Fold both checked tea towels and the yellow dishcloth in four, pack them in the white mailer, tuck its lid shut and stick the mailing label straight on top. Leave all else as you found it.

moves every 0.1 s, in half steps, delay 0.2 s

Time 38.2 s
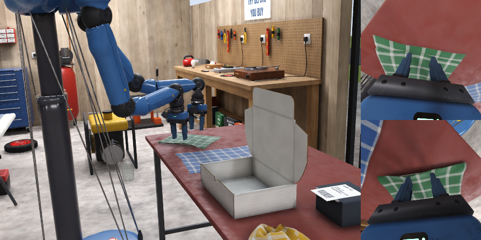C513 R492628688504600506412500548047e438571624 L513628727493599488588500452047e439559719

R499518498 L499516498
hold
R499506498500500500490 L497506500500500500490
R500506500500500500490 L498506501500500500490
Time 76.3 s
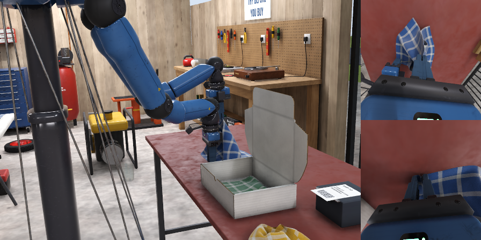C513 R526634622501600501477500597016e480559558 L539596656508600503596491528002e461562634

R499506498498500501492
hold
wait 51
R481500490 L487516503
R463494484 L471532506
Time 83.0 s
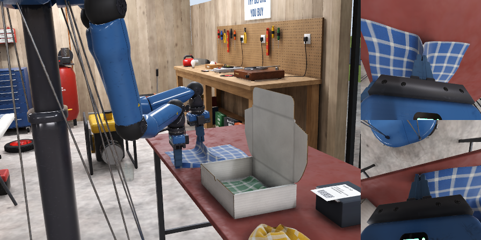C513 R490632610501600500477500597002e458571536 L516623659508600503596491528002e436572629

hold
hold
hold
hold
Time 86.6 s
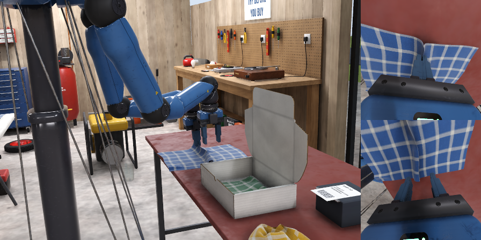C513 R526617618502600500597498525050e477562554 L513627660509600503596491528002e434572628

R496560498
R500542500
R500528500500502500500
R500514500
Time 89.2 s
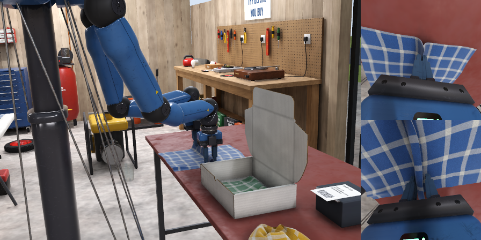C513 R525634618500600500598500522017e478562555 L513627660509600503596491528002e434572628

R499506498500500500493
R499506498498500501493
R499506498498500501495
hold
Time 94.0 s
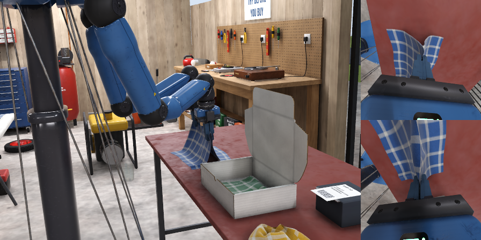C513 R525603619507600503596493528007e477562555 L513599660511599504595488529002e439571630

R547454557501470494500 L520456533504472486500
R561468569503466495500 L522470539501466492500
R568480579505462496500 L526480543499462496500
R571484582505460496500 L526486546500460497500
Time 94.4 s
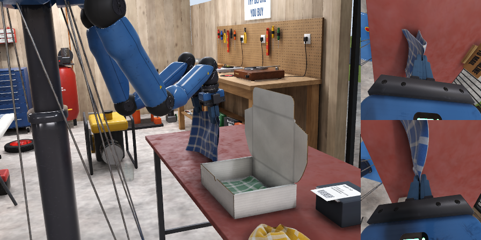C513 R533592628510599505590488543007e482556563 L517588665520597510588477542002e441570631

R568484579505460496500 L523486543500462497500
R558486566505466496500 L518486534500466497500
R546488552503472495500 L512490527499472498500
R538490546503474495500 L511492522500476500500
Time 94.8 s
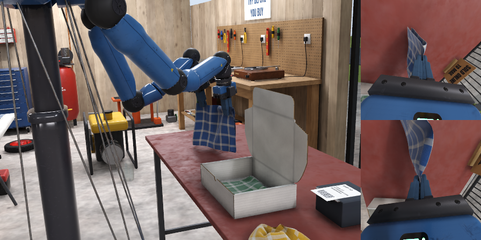C513 R549588648510599512571485569007e496535578 L523584676519597516569475568002e450567637

R532494536505478496500 L507496515500478500500
R526502525506482498500 L503502503500480500500
R521508516505482496500 L497508497500482500500
R510512502505486496500 L493514488501486502500
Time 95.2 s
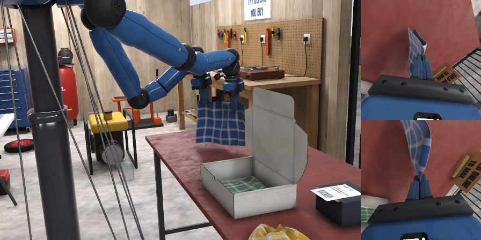C513 R557587657510598516556481580007e503516586 L525583680516597518555476580002e453565638

R498518488505490496500 L486518477503490503500
R493524480505492496500 L483520473503492503500
R487528469506496498500 L479530463503494500500
R478538458507498496500 L474540454503498497500
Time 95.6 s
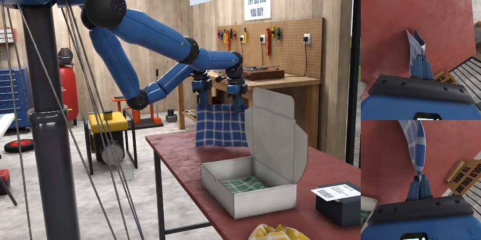C513 R559590656511597520547477585007e502524582 L523586677512597521548476585002e450567635

R473544449507498496500 L471546446506500498500
R469548445507500496500 L467552442507500496500
R467554442509500495500 L464558439510500494500
R467558442510500494500 L466560437510500494500
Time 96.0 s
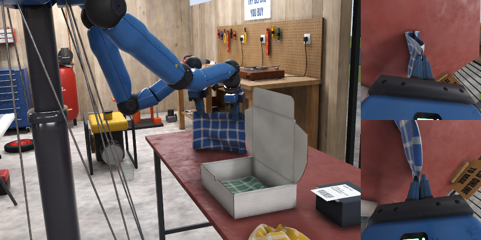C513 R555598647513596525545472585007e494545569 L517595666513596525546472584002e437571628

R468556443510500494500 L466560437508500494500
R469556445510500494500 L466562437508500494500
R471556443509500495500 L467562439510500494500
R471556443509500495500 L467560439510500494500
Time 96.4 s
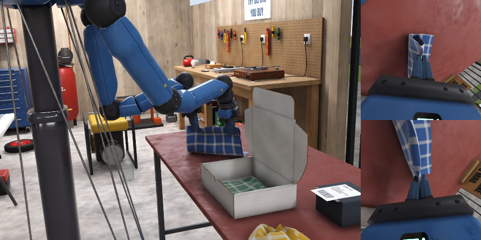C513 R547611634517593532544463582007e482560554 L509609652517593532544464582002e420573622

R471554446509500495500 L468558440509502495500
R469552448509500495500 L468558443507502496500
R473546452507500496500 L471552446506500495500
R477540457506500498500 L474544454
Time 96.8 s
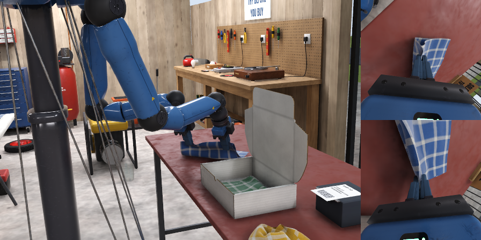C513 R542622623521590538542457580006e474567543 L503621640521590539543456579002e411573623

R482532466503500497522 L480534464502500499526
R490518482502500499500 L490518482
hold
L500500500
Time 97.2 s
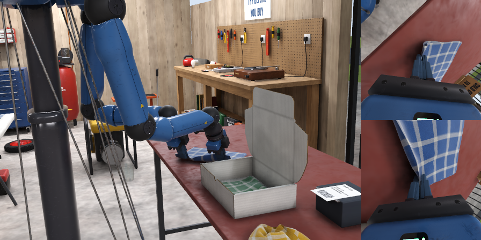C513 R536631614523588542541452578007e466571534 L497631630523588542541452577002e407572626

R500500500
hold
hold
hold
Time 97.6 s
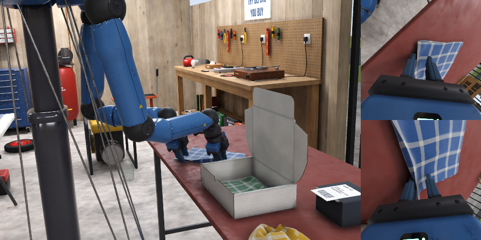C513 R536631613523588542541452577028e466571533 L497631629523588542542452577028e407572626

R493474488 L493474488
R486450477 L489450478500502500500
R484446477493492498500 L498446488497510503500
R482454481486480496503 L508454506495520507503
R484460487481472495500 L519460520495528509500
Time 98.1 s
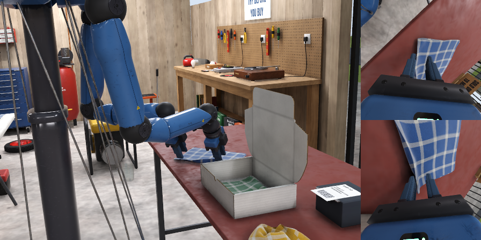C513 R534624610523588542541452578029e463572531 L496625627523588541543453577028e406572627

R486464493475468495505 L528464531492534512505
R487468497471462493500 L537468542490540513500
R486472499468456490500 L542470551489548515503
R484474503467452491500 L547472557489552515500
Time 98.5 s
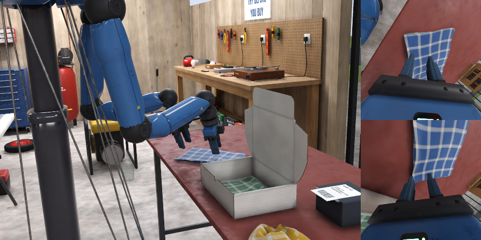C513 R530615607518594530516467593034e465571533 L502615633525593528567463565033e409573623

R482476507467450491505 L550476557490554516500
R483478514469446494500 L552478553493556516500
R484478521472444497503 L555478548494558515505
R483478527477444501500 L556480542494560515500
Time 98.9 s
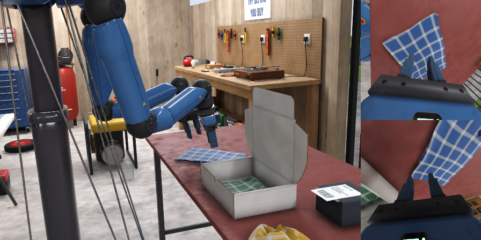C513 R527610609516598513476491597039e468569540 L513609645521597511591476534036e425573623

R479480531481444503503 L556480536497560515503
R478482536484442506500 L558480532500560513500
R478482542485440507500 L560480528502560512503
R476482543486440509500 L561480527502560512500
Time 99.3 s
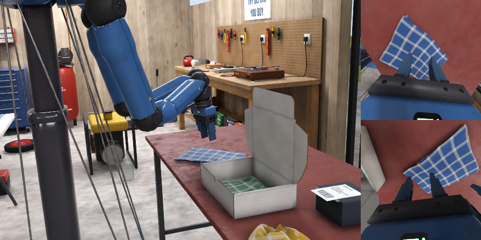C513 R522605616511599503437504578045e472565550 L526605654513599500599487490044e445569630

R476482540488444510500 L557482525502558512500
R486488524492466506500 L536488515501536507500
R495496509497488503503 L511496504
hold
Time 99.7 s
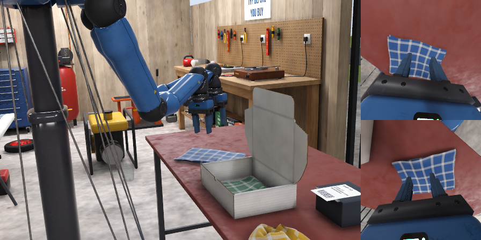C513 R518602624505600497412505548045e475561558 L537602659504600497588495453047e461562636

hold
hold
hold
hold
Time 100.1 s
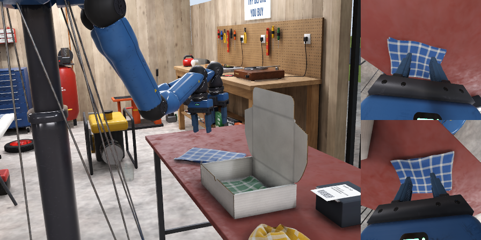C513 R518602624504600497412505547048e475561559 L537602659504600497588495453047e461562636

hold
R492542491506502501500 L496540493495502507500
R487584482511504501500 L493582485489504512500
R486598480511504501500 L493596482489504512500
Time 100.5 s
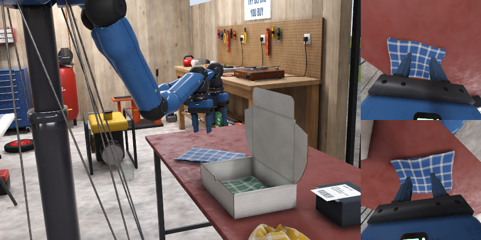C513 R518603624504600498412505547048e475561559 L537603659504600497588495453047e461562636

R487592485510502499500 L494590484491504511500
R491584489507502499500 L495582488494504508500
R495570494506502501500 L496570495
R497550497 L499550498498500501500
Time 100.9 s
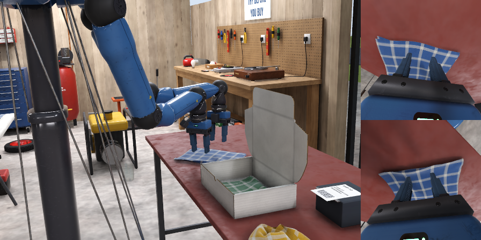C513 R515624620504600505413501550048e470566550 L536624655494599489587500450047e463561637

R499534498 L499534498
R499518498502500499497 L500516500
R499506498500500500490
R499506498498500501490 L497506500500500500490
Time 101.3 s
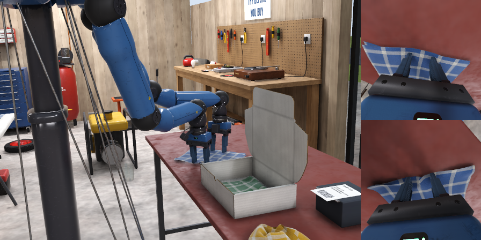C513 R515634620504600507414500550047e470566549 L536633655493599488586500450047e466560637

R500506500500500500490 L498506501500500500490
R499506498500500500490 L497506500500500500490
R499506498498500501490
R499506498498500501490 L499506498500500503490
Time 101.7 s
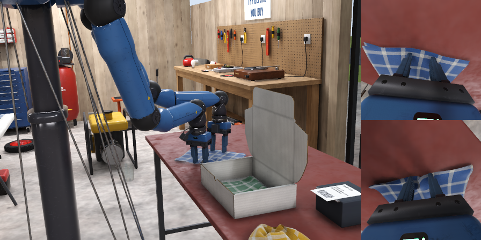C513 R515634620504600508414500550038e470566548 L536633655494599488586499450037e465560637

R499506498500500500490 L499506498500500503490
R500506497500500500490 L497506500498500501494
hold
hold
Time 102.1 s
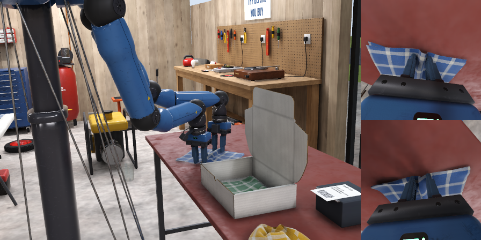C513 R515634620504600508414500550028e470566548 L536633655494599488586499450022e465560637

R499506498498500501494
hold
R500506500500500500503
R500506500500500500490 L497506500501500502490
R499506498498500501490 L497506500501500502490
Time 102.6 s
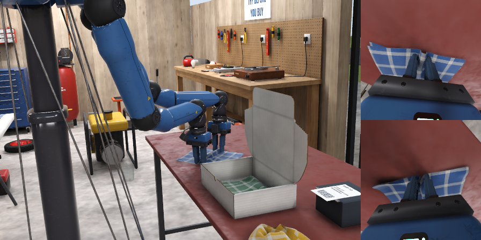C513 R515634620504600507414500550020e470566548 L536633655494599488586499450022e465560637

R499506498498500501490 L497506500498500501490
R500506497500500500490
R500506497500500500494 L497506500500500503492
R499506498498500501494 L497506500500500503494
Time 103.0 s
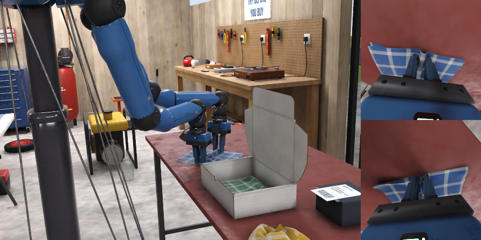C513 R515634620504600507414500550011e470566548 L536633655494599488586499449013e465560637

R499506498498500501494 L498506501498500501494
R499506498499500498493 L497506500500498500494
L497506500501498502495
R500506497498500501500
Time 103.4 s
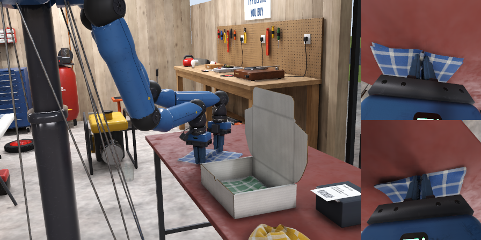C513 R515634620504600508414500551004e470566548 L536633655494599488586499449011e465560637

hold
hold
hold
hold
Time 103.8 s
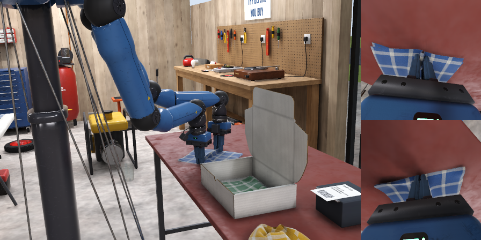C513 R515634620504600507414500551004e470566548 L536633655494599488587500450011e465560637

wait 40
R500478500 L497478500500500500500
R501446502499500498500 L496448498499500498500
R501422502497498497500 L496424498502500496500
R496416498496498495500 L492414496502498493500
R491418492498496494500 L482418491502494493500
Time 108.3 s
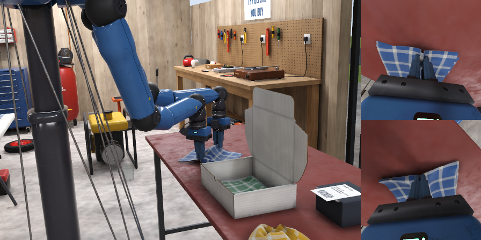C513 R515626620505600507414501550003e469567548 L535626655495599488587499450011e463561637

R486426486495490494500 L471426487502490490500
R476440478494486492500 L456440482502484490500
R468454472494480490500 L442452478501478489500
R461468465493474488500 L426466473501474489500
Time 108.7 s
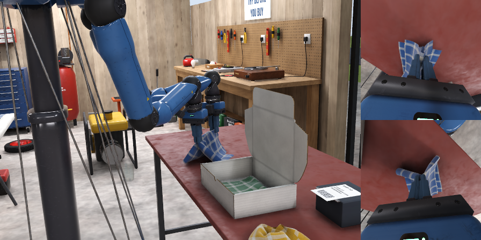C513 R513609618509599505411506545003e468567548 L531609653503600491589493455011e456565634

R455478459491470489500 L413478468500470487500
R453482456491470489500 L408482465501468486500
R453484453493468488500 L406484466501466486500
R457486452493468488500 L408486462500466487500
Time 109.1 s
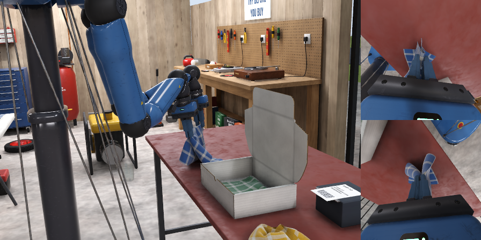C513 R504602610517599502405516526003e462570541 L514602647514599493595484474011e438571628

R462486451493466488500 L414486457501466489500
R471486446494466490500 L422486450501464489500
R480486441495464491500 L430486444501462489500
R496486436498462491500 L445484434501462489500
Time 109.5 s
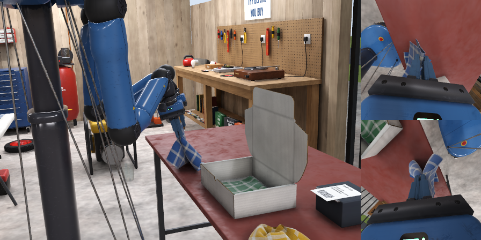C513 R494598597527596503404527497003e454573526 L493598636526597501596474503011e405572619

R509488435499464490500 L458486428501464492500
R508492454499476493500 L475492451501476494500
R504498483 L492498484
hold
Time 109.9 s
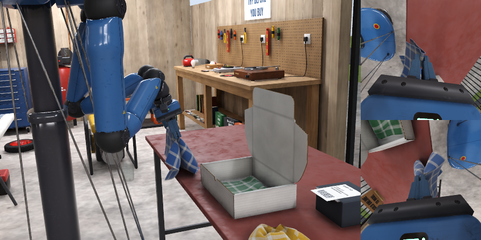C513 R494595584531594510409533473003e448573512 L483595623532594510591467526011e390568626

hold
hold
hold
R500498497 L499500496
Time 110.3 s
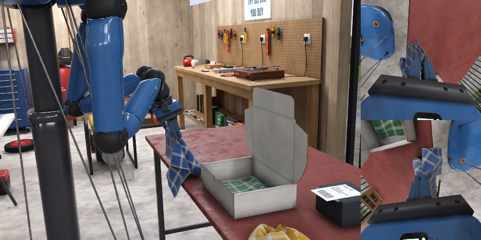C513 R494596584531594509410533473003e448573511 L483595623531595509591467527011e390568626

R500500497
hold
R500500500 L500500500
L500500500500498500500
